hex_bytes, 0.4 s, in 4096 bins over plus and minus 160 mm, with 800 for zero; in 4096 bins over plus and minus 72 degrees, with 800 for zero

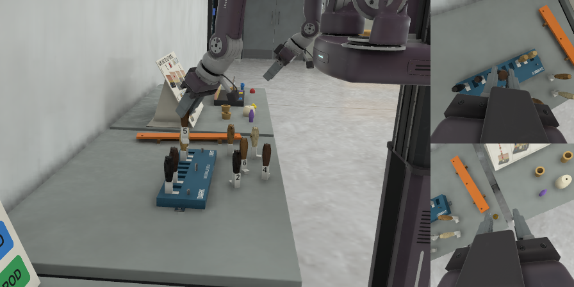R 208 238 1661, -59 79 20, 32 0 95, 46. L -73 269 1178, -46 81 37, 62 -1 79, 22. Base. Camera 474, 1 29 96, 100 -3 0

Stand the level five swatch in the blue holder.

80080080080080080082294B6EB9BF90C7FC691DEB800800800
